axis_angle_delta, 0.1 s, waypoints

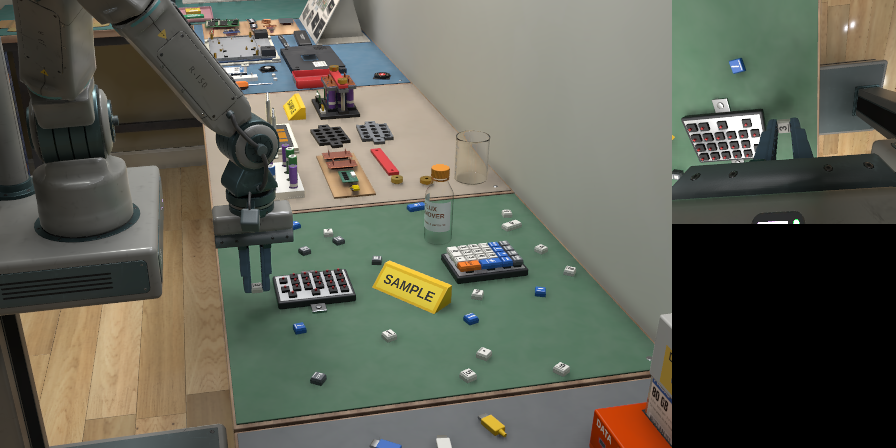R 312 -189 43, -1 0 -100, -100 1 1, 16. Base. Camera 249 -1245 652, 15 88 -44, 98 -18 -2

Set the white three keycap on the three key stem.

position: 1.6 0.5 0.6; rotation: 0.81 -0.57 0.13 0.5; gripper: 1.0
base: 0.1 0.0 0.0
